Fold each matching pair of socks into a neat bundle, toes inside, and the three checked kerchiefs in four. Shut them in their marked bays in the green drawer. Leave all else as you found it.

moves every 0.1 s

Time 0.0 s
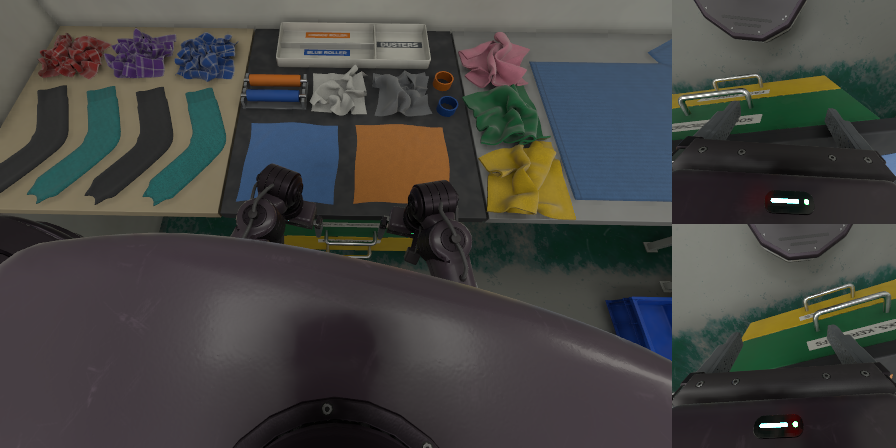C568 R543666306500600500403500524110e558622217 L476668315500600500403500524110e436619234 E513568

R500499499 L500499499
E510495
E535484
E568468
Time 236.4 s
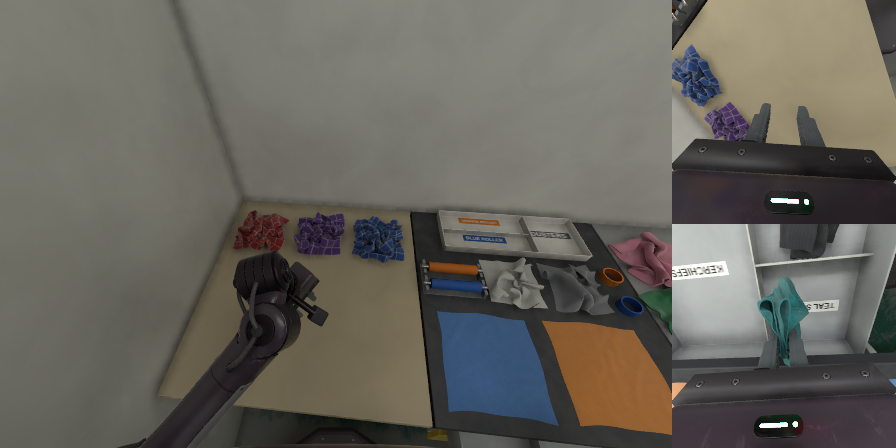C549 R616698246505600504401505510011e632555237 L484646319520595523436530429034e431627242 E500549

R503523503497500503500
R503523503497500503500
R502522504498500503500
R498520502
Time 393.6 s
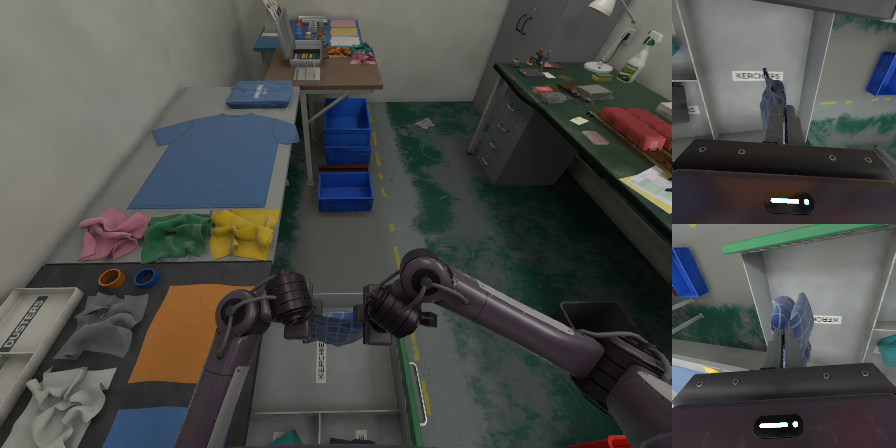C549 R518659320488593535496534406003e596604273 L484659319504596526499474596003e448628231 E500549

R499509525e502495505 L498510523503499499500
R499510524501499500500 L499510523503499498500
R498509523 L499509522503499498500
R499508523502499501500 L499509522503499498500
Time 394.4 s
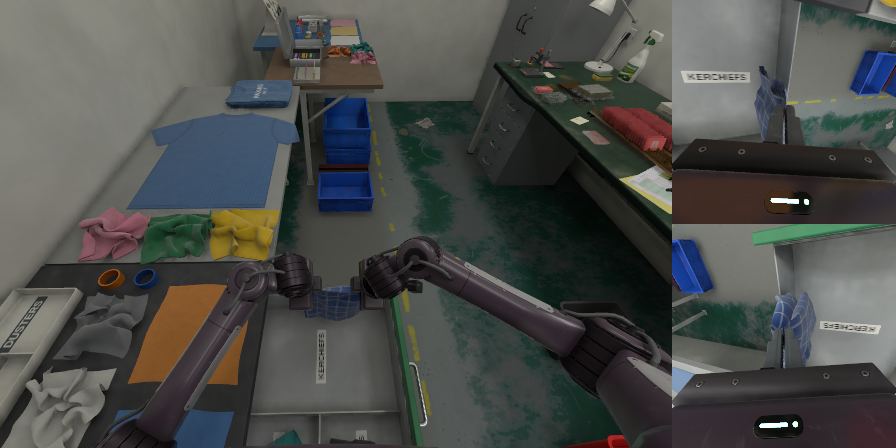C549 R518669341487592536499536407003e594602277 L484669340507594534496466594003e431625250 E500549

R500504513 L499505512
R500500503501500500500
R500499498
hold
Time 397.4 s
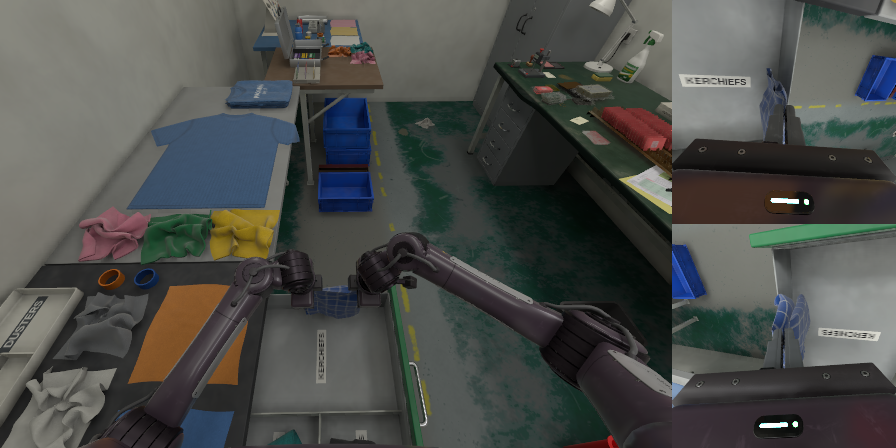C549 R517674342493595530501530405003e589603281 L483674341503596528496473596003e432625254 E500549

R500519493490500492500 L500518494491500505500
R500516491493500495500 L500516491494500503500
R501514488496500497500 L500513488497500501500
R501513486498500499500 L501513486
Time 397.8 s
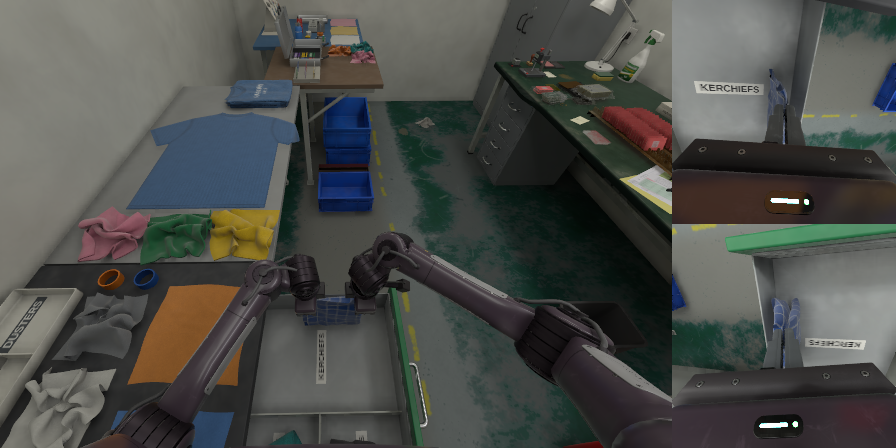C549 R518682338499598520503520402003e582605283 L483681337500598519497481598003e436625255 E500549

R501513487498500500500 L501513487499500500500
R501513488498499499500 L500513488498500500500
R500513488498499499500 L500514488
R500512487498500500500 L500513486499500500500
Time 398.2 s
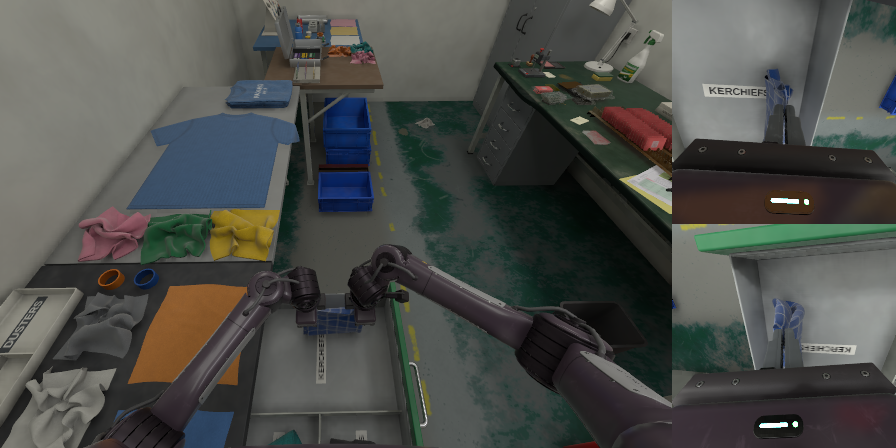C549 R518688333500599517504517402003e582607281 L483688332499598517497483598003e433625254 E500549

R501512485 L500512485499500500500
R501511484 L500511485499500500500
R501511484499500500500 L500511484
R500511485 L501511485499500499500
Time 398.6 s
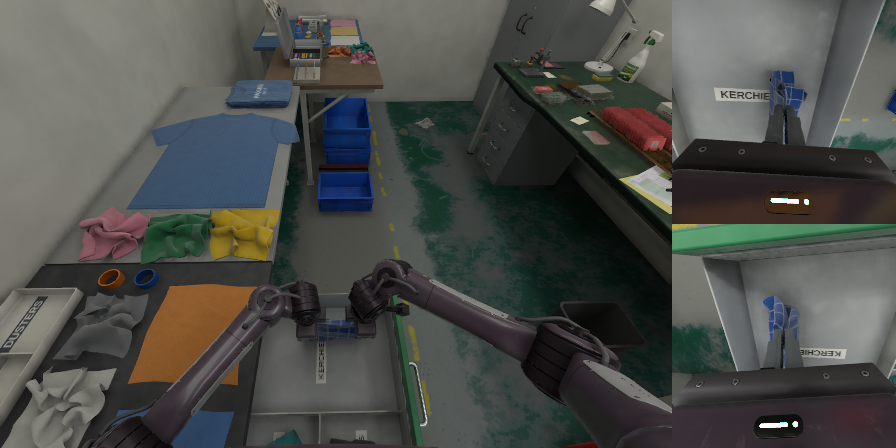C549 R518693326500599516504516401003e583608278 L484693325500599516497484599003e430625251 E500549

R501512485 L500512485
R501512486499500500500 L500512485499500500500
R501511485 L501511485499500500500
R500512484499500500500 L500512484498500500500
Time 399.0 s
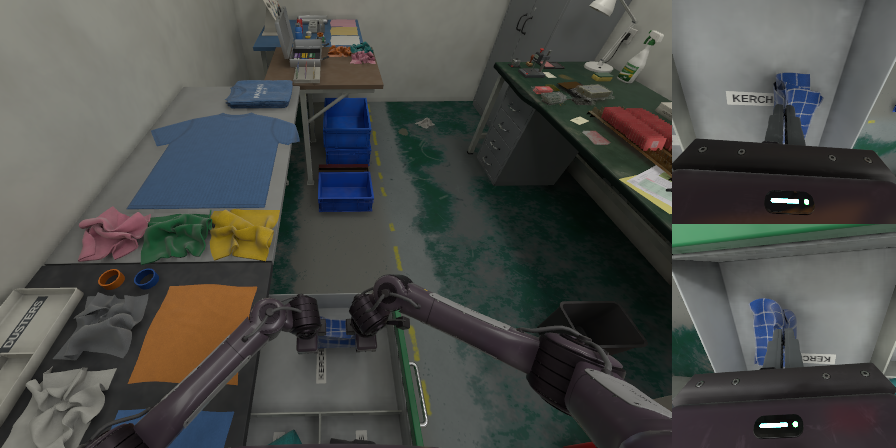C549 R518698320500599514504514401003e584610275 L484698319500599514496486599003e427625249 E500549

R500512484498500500500 L500512484498500500500
R501512483497500500500 L501512484498500500500
R501512483 L500512484498500500500
R501512484498500500500 L500512483497501500500
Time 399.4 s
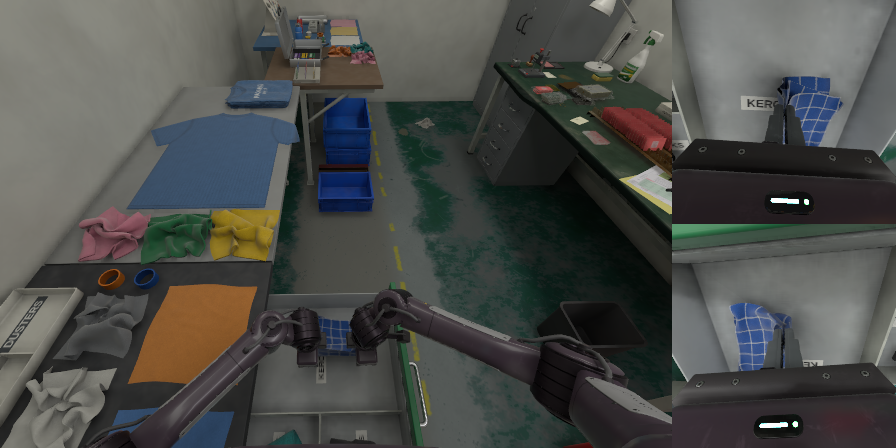C549 R519704313500599511504511401003e585612272 L484704312500599511497489599003e425625247 E500549

R500512484497500500500 L500512483497500500500
R500512483497500500500 L501512484498500500500
R500511485498500500500 L500511485498500500500
R501506491 L500507490
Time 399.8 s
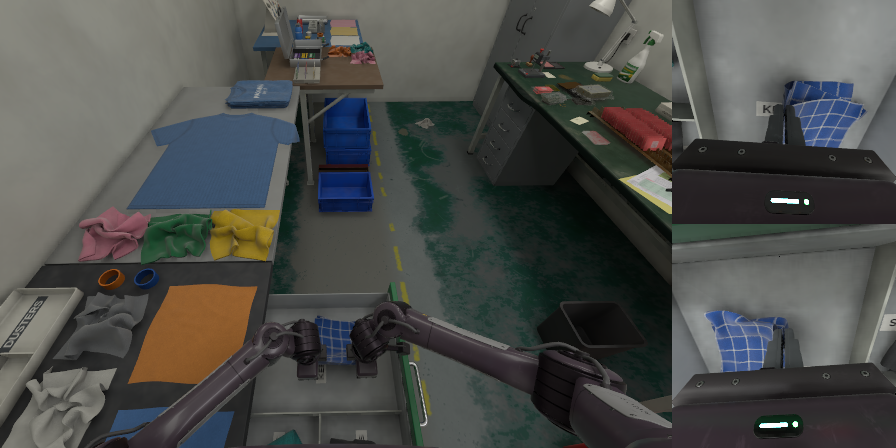C549 R519709307500600507504507400003e585613270 L484709306500600507497493600003e425625245 E500549

hold
hold
hold
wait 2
R500505493499500500500 L500504493
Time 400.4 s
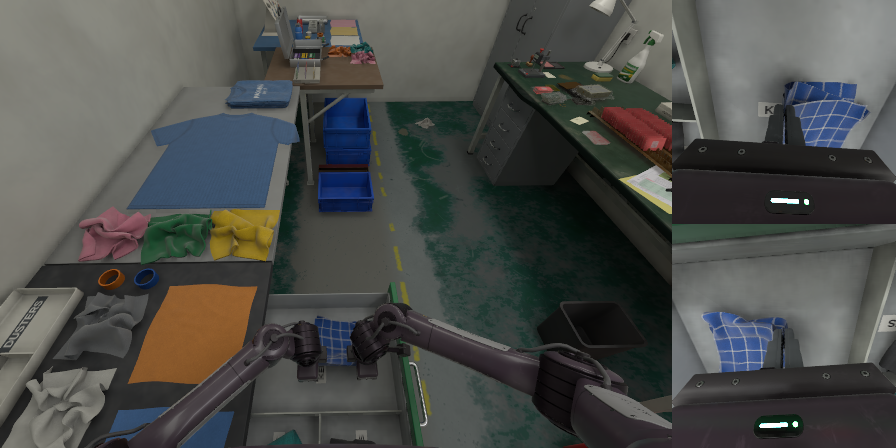C549 R519709307500600507504507400003e585613270 L484710306500600507497493600003e425625245 E500549

R500510487 L500509488499500500500
R500511485499500500500 L500511485498500500500
R501510486499500500500 L501511485498500500500
R501511486498501500500 L501511486
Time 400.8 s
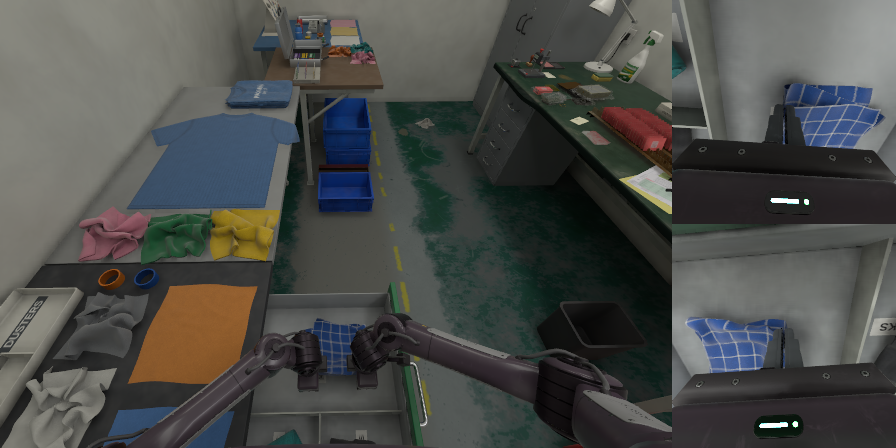C549 R519714301500600505504505400003e585614268 L485714300500600505497495600003e424625244 E500549

R501511487 L500510488499500500500
R500506492499500500500 L499507492
hold
L500499499
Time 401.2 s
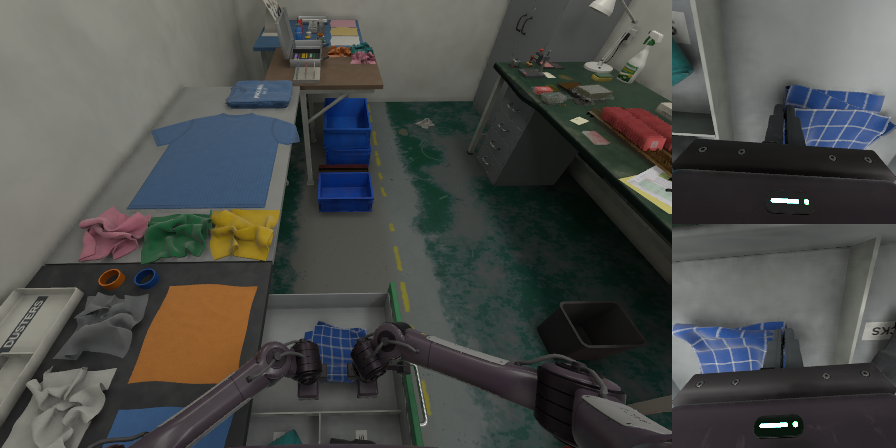C549 R519717298500600503503503400003e585615267 L484717297500600504497496600003e423625243 E500549

L500499499
hold
hold
hold
L500499499
R500500499
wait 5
R501499492499500500500 L501500491499500500500
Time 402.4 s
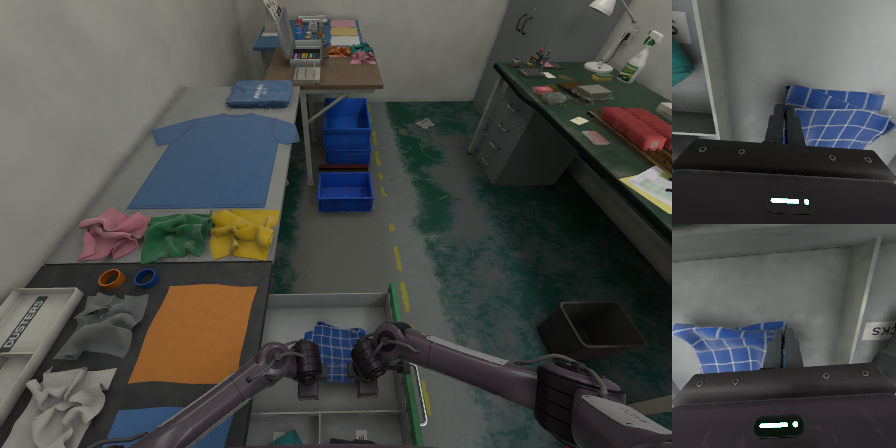C549 R519717298500600503503503400003e584615267 L485717297500600504497496600003e423625243 E500549

R501499484498500500500 L501500484498500500500
R501500480498500500500 L500499480498500500500
R501498481498500499500 L500497481498500500500
R501488489e505498500 L501488489498500500500
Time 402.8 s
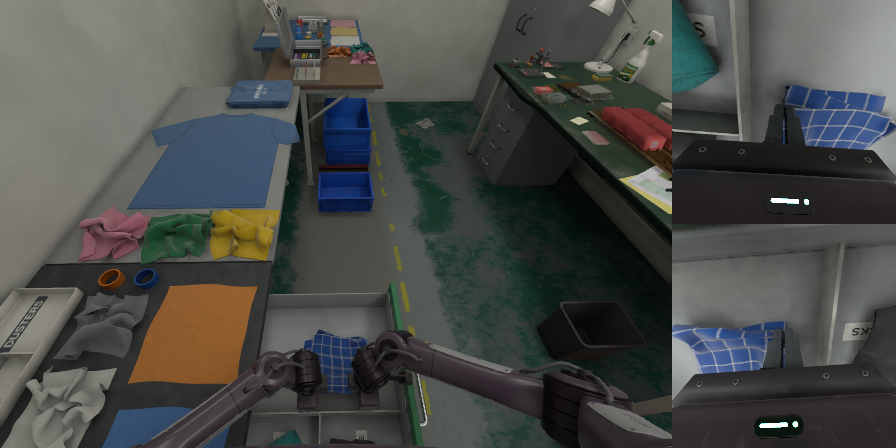C549 R519717291500600500503500400003e586616264 L485717290500600501497499600003e422624239 E500549

R500478497 L500479497
R500474500 L500474500
R500473500 L501473499
R500473499 L501473499
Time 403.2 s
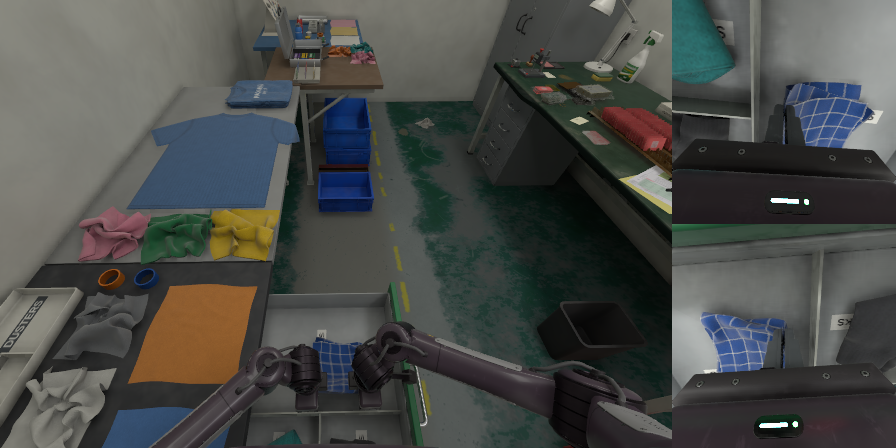C549 R519706290500600500503500400003e589614264 L485706289500600500497500600003e423625234 E500549

R500473499500500500500 L500474500
R500476503 L499476504
R500479508 L499479507
R499480510 L500480509
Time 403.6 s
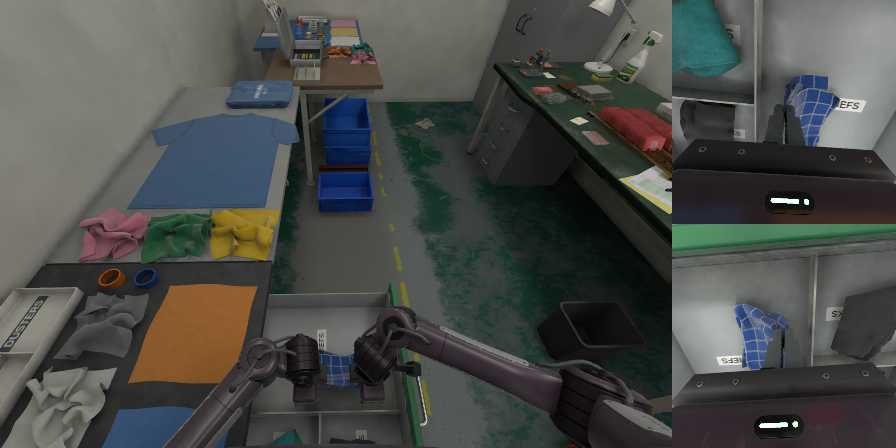C549 R519695292500600500503500400003e589614265 L485696291500600500497500600003e429626228 E500549

R499480509e497494515 L500480509
R499480509e499490520 L499480508
R499480508e499487522 L499480509
R499480508e500482526 L500480509
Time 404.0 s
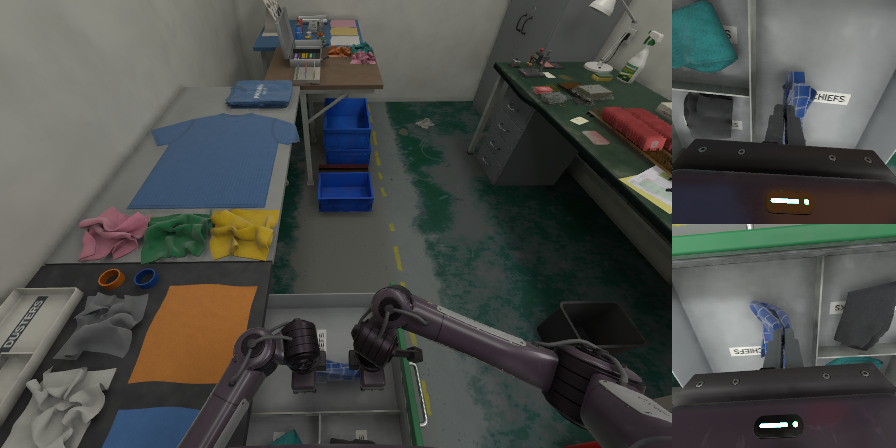C549 R519687296500600501503501400003e588610272 L485687295500600500497500600003e440627224 E500549

R500482508e502479527 L500481508
R500489505e501485518 L499489505
L499496501
R499499499
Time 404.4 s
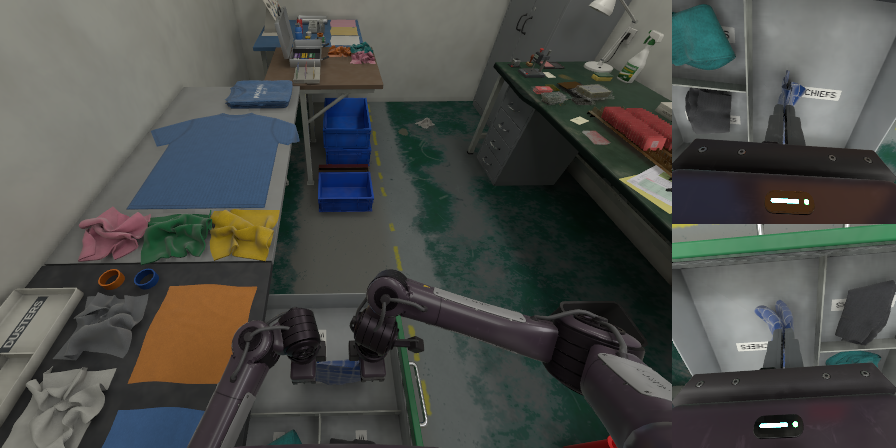C549 R519682298500600500503500400003e589604280 L484682297500600500496500600003e446627223 E500549

hold
R500499499
hold
L500500499
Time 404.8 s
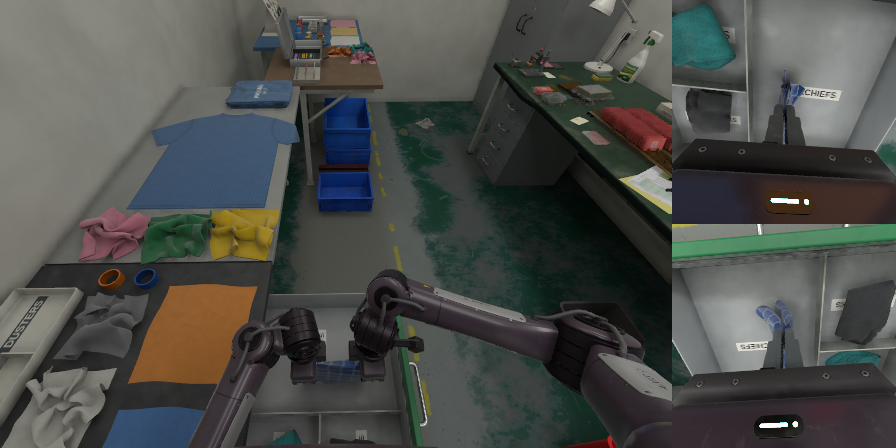C549 R519682298500600500503500400003e589604280 L485682297500600500497500600003e446627223 E500549

hold
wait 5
R499492506503500502500e507492505 L500492506504500498500
R499485513506500504500e513484508 L499485513507500496500
R500482517507499505500e515481508 L499482516508500496500
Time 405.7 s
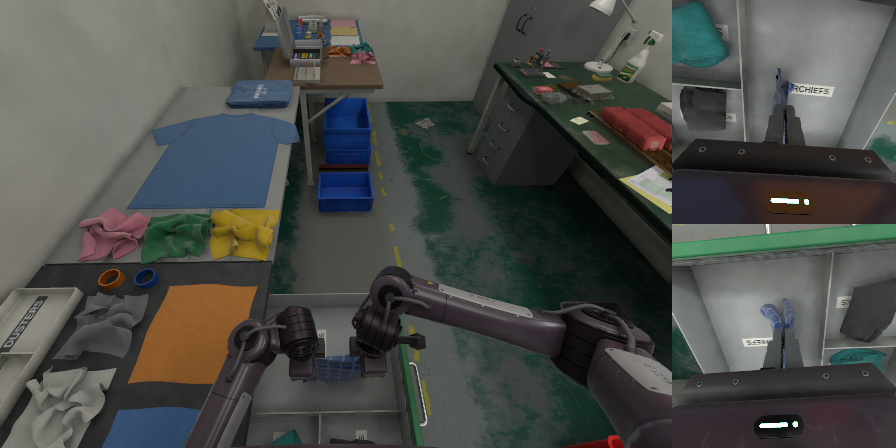C549 R519679301497600505503505400003e592601282 L484679300503600505497495600003e445627223 E500549

R499482516508499505500e515482507 L500483516508499496500
R499482516508499505500e514485503 L499483516508499496500
R499483517507499504500 L498483517507499496500
R499489521506500503500 L499489522505500498500
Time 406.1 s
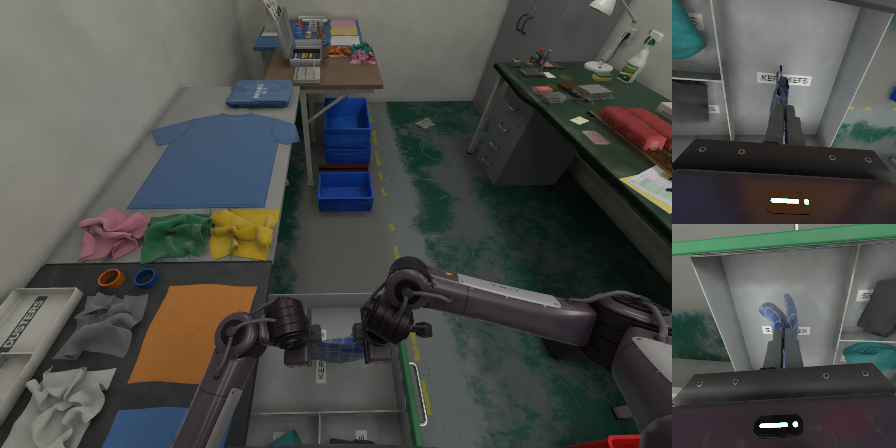C549 R519671309490598516504516401003e598594283 L484671308509598516495484599003e444627224 E500549

R499496526505501501500 L499495527504500501500
R499498530504502500500 L498498529503500503500
R498498530504502500500 L498498529503501503500
R498498529504501500500 L498498529503501502500
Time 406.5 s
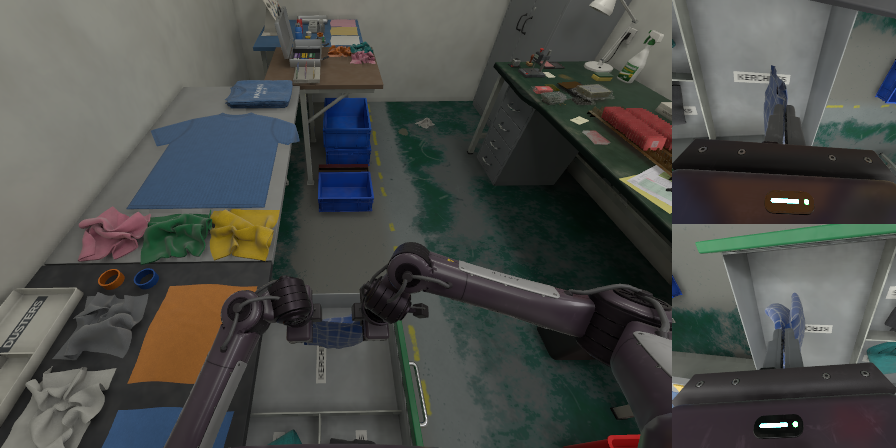C549 R518670321490597522502522403003e596593285 L484670320506598521496479598003e443628235 E500549

R499497528504501499500 L498497528503500502500
R499497528504502499500 L499497528503500503500
R498497529504502500500 L499497529503501503500
R499497529504501500500 L498498529502501502500
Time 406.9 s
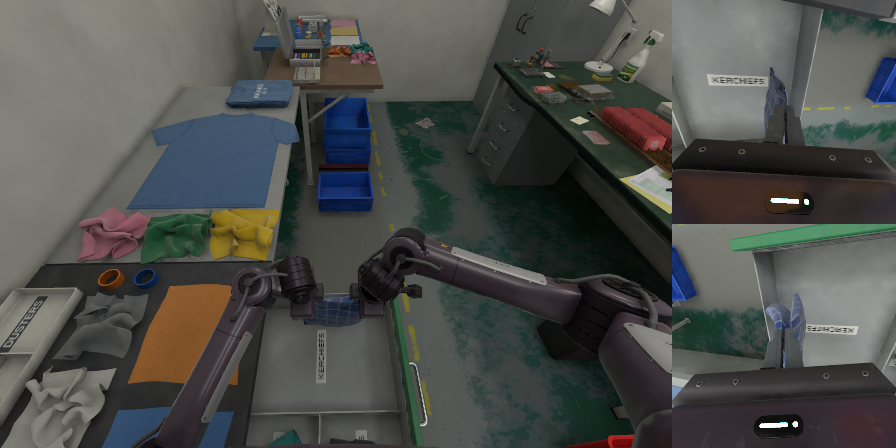C549 R518669335491596528500528404003e593592288 L484669333502597525498475597003e440627247 E500549

R499498527504501500500 L498498526502500502500
R499498516503501500500 L499497516502500502500
hold
hold
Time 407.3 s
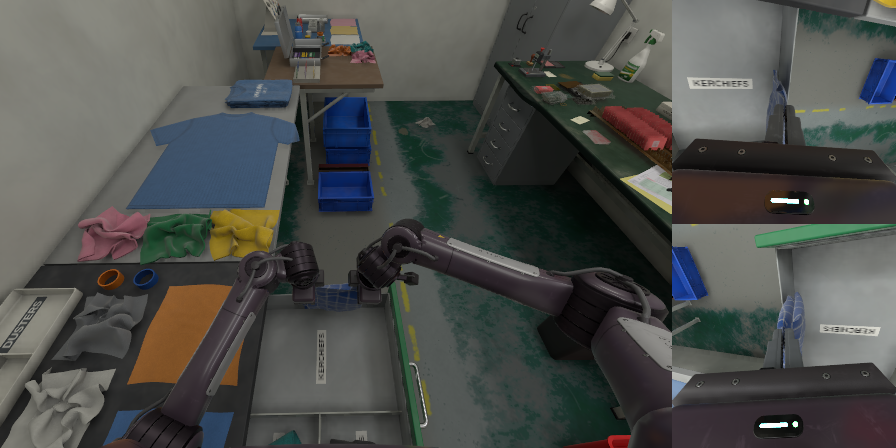C549 R517669342491595531499531405003e592591289 L483669341500596526498474596003e439625254 E500549

L500499498
hold
hold
hold
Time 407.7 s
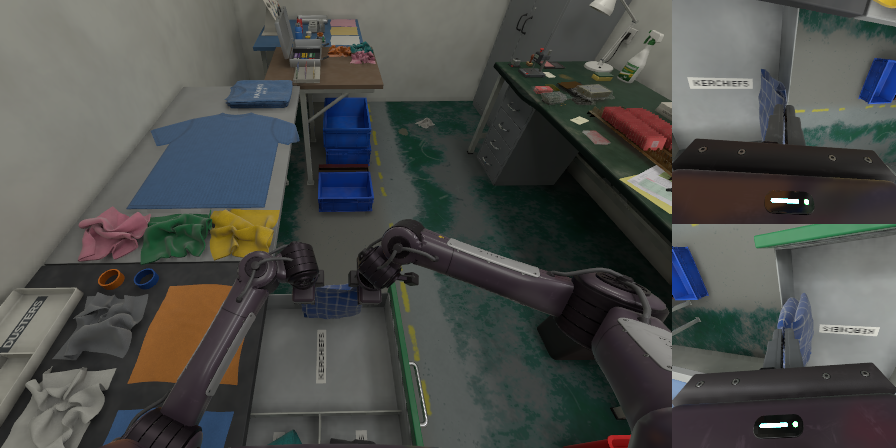C549 R518669342491595531499531405003e592591289 L483669341500596526498474596003e439625254 E500549

R500508498498499498500 L500508497499500500500
R500517496495499495500 L500517496497499500500
R499521495494499494500 L499521496496499500500
R499519495494499494500 L499520495496499500500
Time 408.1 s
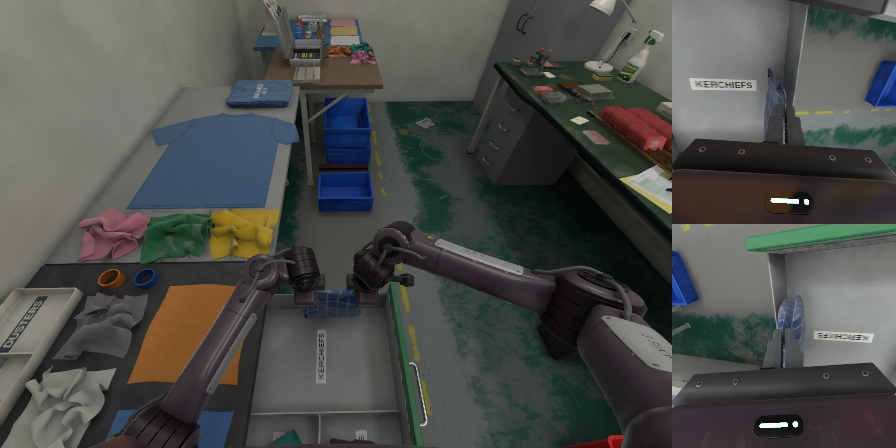C549 R517675341496597525502526403003e586593291 L483675340500597523498477597003e438625255 E500549

R500517492495499496500 L499517492497499500500
R501514489 L500514489
R501513487499500499500 L501513487499500500500
R501513487498500499500 L501513487
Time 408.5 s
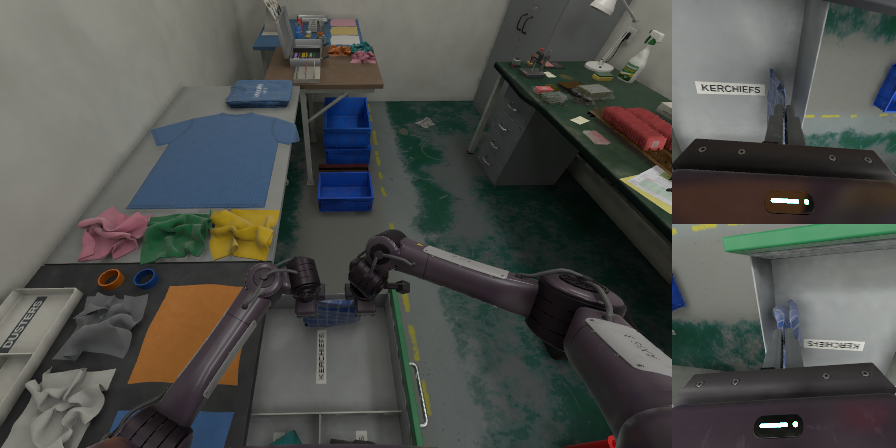C549 R518682337500598521504521402003e583595291 L484682336500598519497481598003e436625254 E500549

R501513488 L500513487499500500500
R500513488498500500500 L500514487499500500500
R500514484498500500500 L500514485498500500500
R501515481498500500500 L501515482
